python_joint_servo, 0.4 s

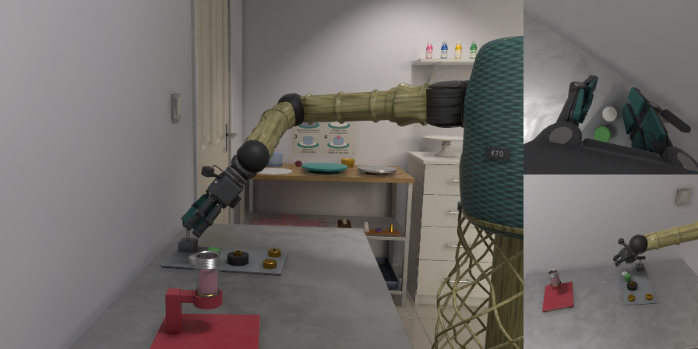R joints 83 72 82 113 39 64 79, 778 -474 124, 63 -25 -74, -37 -93 1, 54. Torso joints 665. Camera 1332 583 448, -58 -80 -16, -81 59 1
arm.servo_j([1.453, 1.252, 1.427, 1.977, 0.683, 1.114, 1.379])
arm.gripper.move(0.054)
torso.move(0.665)

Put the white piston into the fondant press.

arm.servo_j([1.393, 1.248, 1.419, 1.950, 0.628, 1.115, 1.464])
torso.move(0.663)
